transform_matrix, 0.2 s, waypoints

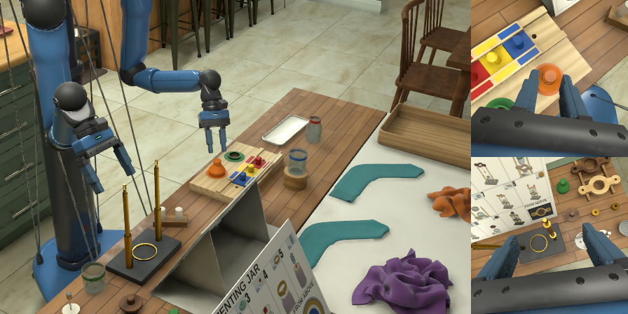R 433 -400 289, 60 -9 -80, -13 -99 1, 94. L 429 115 113, 40 -43 -81, -73 -68 0, 33. Base. Camera 1252 -1352 1133, -39 75 -53, 88 48 4
right matrix: 0.790 -0.135 0.598 0.433 -0.104 -0.991 -0.086 -0.400 0.604 0.005 -0.797 0.289; gripper: 0.094
left matrix: 0.549 -0.732 0.403 0.429 -0.594 -0.681 -0.428 0.115 0.588 -0.004 -0.809 0.113; gripper: 0.033
base: 0.000 0.000 0.000

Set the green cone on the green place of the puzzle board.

right matrix: 0.792 -0.131 0.596 0.515 -0.099 -0.991 -0.086 -0.432 0.602 0.009 -0.798 0.310; gripper: 0.054
left matrix: 0.672 -0.558 0.487 0.427 -0.448 -0.829 -0.334 0.181 0.590 0.007 -0.807 0.146
base: 0.000 0.000 -0.001
